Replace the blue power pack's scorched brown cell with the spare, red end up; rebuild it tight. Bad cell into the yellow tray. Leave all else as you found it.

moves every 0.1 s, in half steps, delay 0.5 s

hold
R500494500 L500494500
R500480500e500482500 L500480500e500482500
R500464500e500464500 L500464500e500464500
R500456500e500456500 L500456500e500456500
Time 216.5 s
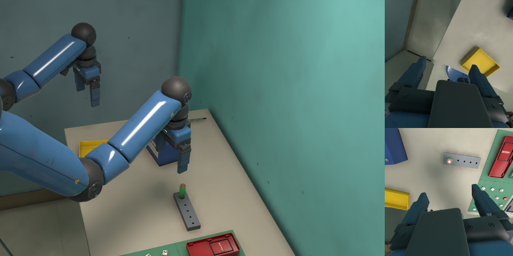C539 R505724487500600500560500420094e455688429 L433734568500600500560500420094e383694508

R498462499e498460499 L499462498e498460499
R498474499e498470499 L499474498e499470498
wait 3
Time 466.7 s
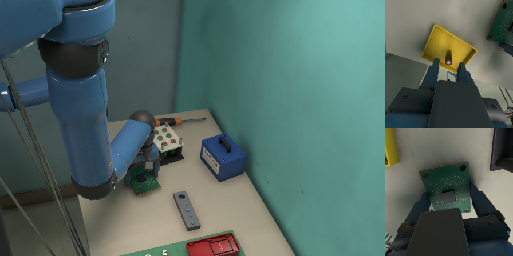C539 R483768510500600500587500549085e461693435 L443748531500600500549500413040e369690501

R536458574500498500500
R536472588
R535478592
R536480590
R534490583
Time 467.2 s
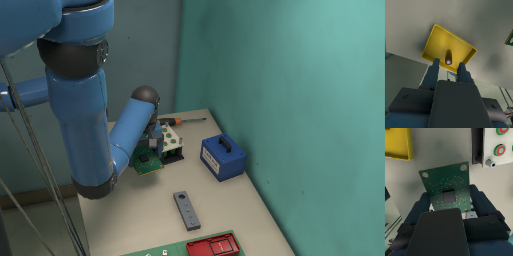C539 R484749512500600500587500549085e462692437 L443748531500600500549500413040e369689501

R528502572
R517526544
R507542519
R501538504
R500522500
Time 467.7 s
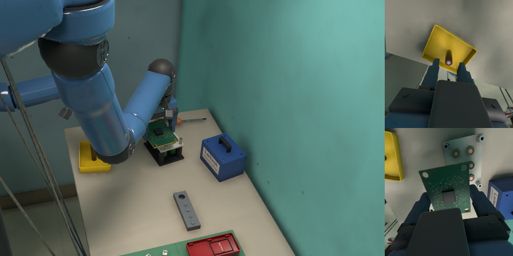C539 R495739536500600500587500549085e470685461 L443748531500600500549500413040e369689501

R499510498
hold
hold
hold
hold
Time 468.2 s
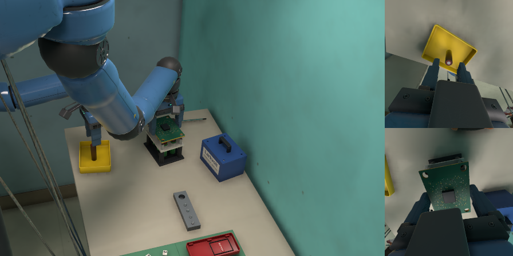C539 R499746547500600500587500549085e474679472 L443748531500600500549500413040e369689501

R498500499
R498502499
R500504500
R500506500
R500508500
hold
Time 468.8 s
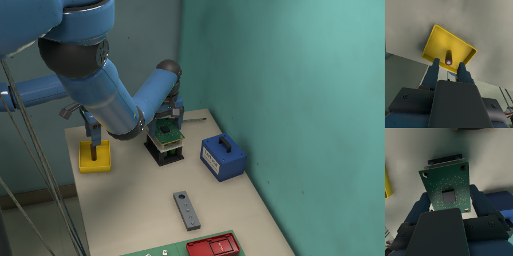C539 R499748547500600500587500549085e474679472 L443748531500600500549500413040e369689501

R500500500
hold
hold
R500500500
R500504500
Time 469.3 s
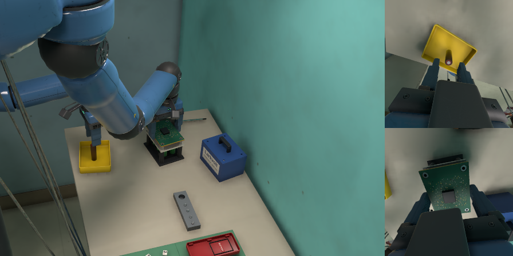C539 R499750547500600500587500549085e474679472 L443748531500600500549500413040e369689501

R500506500
R500508500
R500508500
hold
R498500499
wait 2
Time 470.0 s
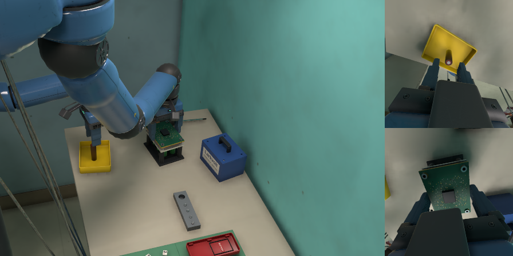C539 R499751547500600500587500549085e474678472 L443748531500600500549500413040e369689501

hold
R500500500500500500510
hold
hold
hold
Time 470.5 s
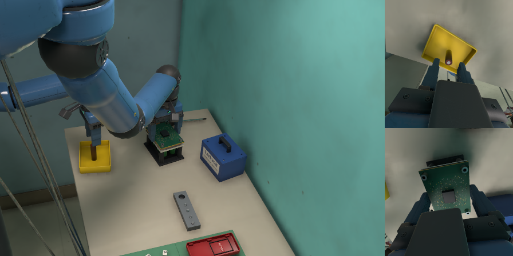C539 R499752547500600500587500549085e474678473 L443748531500600500549500413040e369689501

R501492498 L501500504500494500515
R501474498 L503500513500484500500
R504450499500500500460 L507502527500468500500
R510428501500500500460 L513502543500448500500
R529432499500500500460 L517504554500434500500
